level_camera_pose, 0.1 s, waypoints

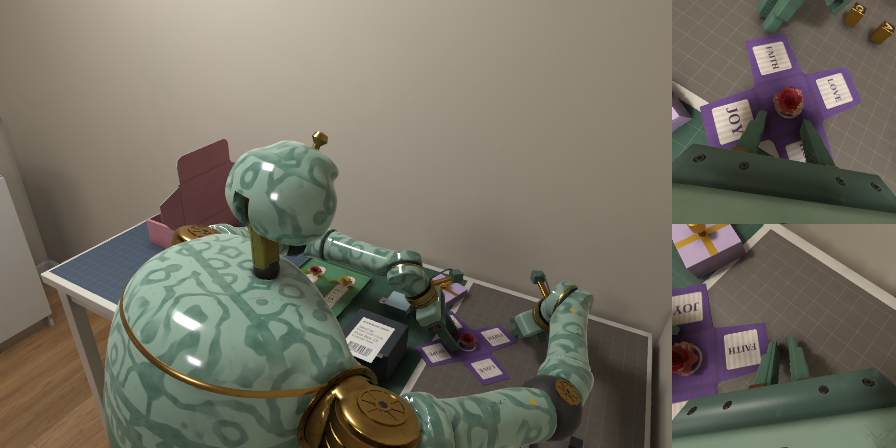R 436 762 861, -10 82 57, 94 -12 33, 15. L 272 762 838, 57 81 -10, -18 0 -98, 48. Base. Camera 779, 0 49 87, 100 -1 0
R609691465490582557594488533015 L568691459557581490482500402048 B500500500

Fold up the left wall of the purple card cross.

R607691465490582556594489533015 L568692459556582490482500402048 B500500499
